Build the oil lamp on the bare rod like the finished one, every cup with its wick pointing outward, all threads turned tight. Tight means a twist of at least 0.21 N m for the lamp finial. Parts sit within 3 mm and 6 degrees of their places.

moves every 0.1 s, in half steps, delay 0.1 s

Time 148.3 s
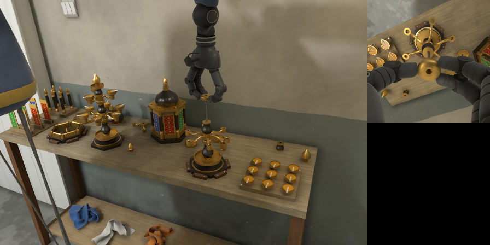C525 R512591486498600500438498579028t500473659i515523660m485523660e556467394

R496516499
R496540499
R497558499
R498560501
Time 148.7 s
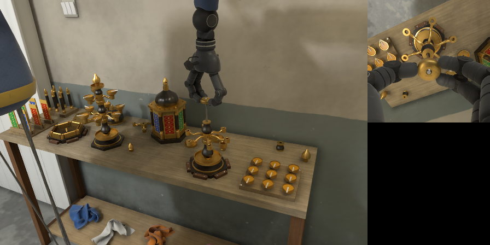C525 R511595486498600500438499579028t500473659i515523659m485523660e556470395

R498556501e500532500
R497548497e497528505
R496534499e499520503
R496522499
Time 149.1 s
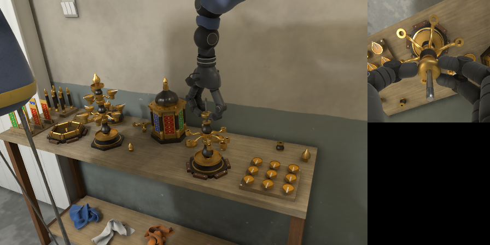C525 R512608486498600500438498579027t500473659i515523659m485523660e555477397

R496510499
hold
hold
R498498501t500502501i500498501m500499501
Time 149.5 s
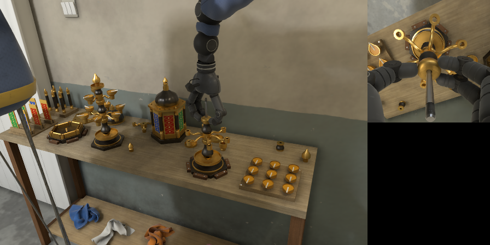C525 R511611486498600500438498579027t500473659i515523659m485523660e555479397

Rt500490512i500513513m500514513
Rt500464521i500539521m500540521
Rt500448517i500553517m500553517
Rt500450505i500547506m500546505
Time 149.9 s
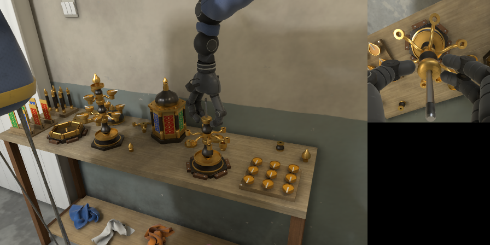C525 R511611486498600500438498579057t500459672i515538674m485539674e555479397

hold
Rt500487497i500513497m500513497
Rt500495498i500508498m500508498
Rm500506499
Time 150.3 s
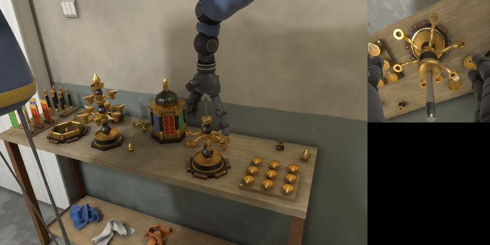C525 R511611486498600500438498579152t500410678i515585680m485585679e555479397

R496484501t500507499i500493499m500492499
R494462506t500512500i500489500m500488500
R485446524500490500500t500512499i500490499m500489499
R472444548500472500500t500510499i500490499m500490499
